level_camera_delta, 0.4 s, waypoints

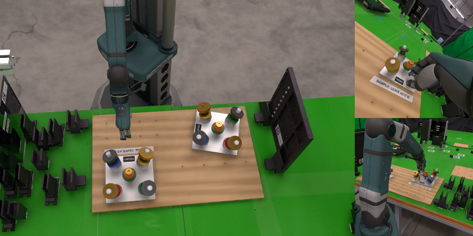R -117 1294 634, 8 99 -12, 0 -12 -99, 10, tips 14 33 124, 21 57 125, 4 58 126. Base. Camera 1448, 5 88 48, 100 -6 0

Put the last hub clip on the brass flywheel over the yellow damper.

R588499557490480495490t501508497i500495498m500496498 B500500500
